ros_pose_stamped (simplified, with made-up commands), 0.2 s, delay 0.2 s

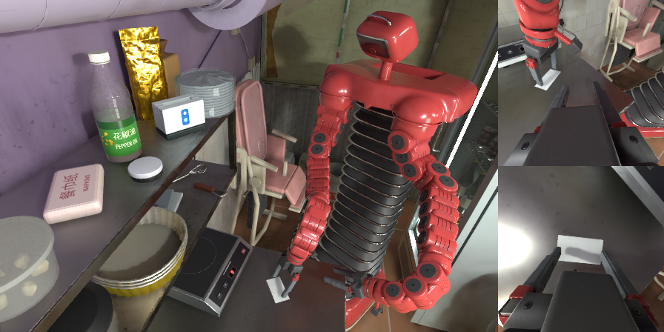R 684 89 27, 31 -14 -94, -38 -93 1, 79. L 556 219 104, 3 -88 -47, -100 -3 0, 47. Camera 1213 521 1007, -54 -63 -56, -76 65 1
right_pose: {position: {x: 0.6837, y: 0.0887, z: 0.0271}, orientation: {x: 0.966, y: -0.190, z: 0.169, w: 0.037}}
right_gripper: {position: 0.0788}
left_pose: {position: {x: 0.5562, y: 0.2192, z: 0.1037}, orientation: {x: 0.614, y: -0.596, z: 0.371, w: 0.359}}
left_gripper: {position: 0.0470}

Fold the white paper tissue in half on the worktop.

right_pose: {position: {x: 0.6848, y: 0.0912, z: 0.0174}, orientation: {x: 0.965, y: -0.201, z: 0.168, w: 0.036}}
left_pose: {position: {x: 0.5563, y: 0.2193, z: 0.1037}, orientation: {x: 0.614, y: -0.596, z: 0.371, w: 0.359}}
